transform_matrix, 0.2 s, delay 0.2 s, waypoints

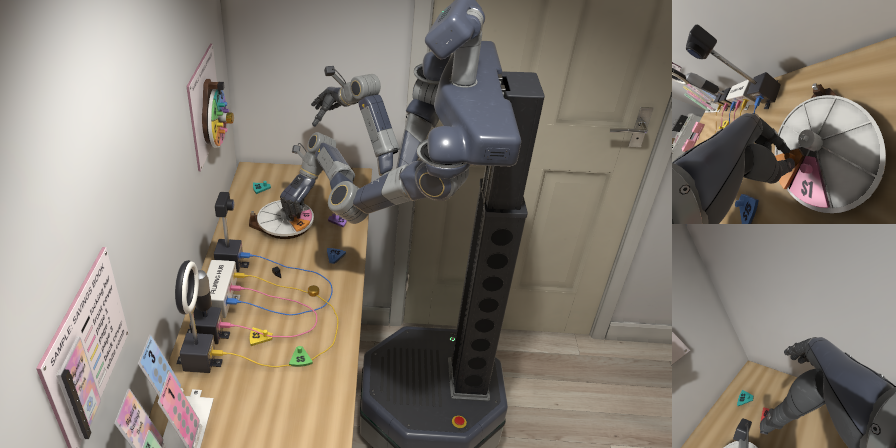R 435 -305 1104, 64 5 -77, 9 -100 0, 96, tips 15 -12 123, 21 106 124, 4 106 125, -13 107 122, -28 104 102. L 483 -98 857, -7 8 -99, -73 -68 0, 0, tips 15 -37 125, 16 -58 126, 7 -45 63, -10 -43 56, -22 -42 51. Base. Camera 242 1578 2148, 5 -79 -62, -100 -7 1
right matrix: 0.764 0.086 0.639 0.435 0.067 -0.996 0.054 -0.305 0.642 0.002 -0.767 1.104; gripper: 0.096; thumb: 0.015 -0.012 0.123; index: 0.021 0.106 0.124; middle: 0.004 0.106 0.125; ring: -0.013 0.107 0.122; little: -0.028 0.104 0.102
left matrix: 0.676 -0.733 -0.074 0.483 -0.729 -0.680 0.077 -0.098 -0.107 0.002 -0.994 0.857; gripper: 0.000; thumb: 0.015 -0.037 0.125; index: 0.016 -0.058 0.126; middle: 0.007 -0.045 0.063; ring: -0.010 -0.043 0.056; little: -0.022 -0.042 0.051
base: 0.000 0.000 0.000

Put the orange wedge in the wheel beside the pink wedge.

right matrix: 0.768 0.074 0.636 0.435 0.058 -0.997 0.046 -0.305 0.637 0.001 -0.771 1.104
left matrix: 0.679 -0.734 -0.006 0.484 -0.734 -0.679 0.018 -0.099 -0.017 -0.008 -1.000 0.855; thumb: 0.016 -0.048 0.121; index: 0.018 -0.049 0.122; little: -0.021 -0.041 0.052
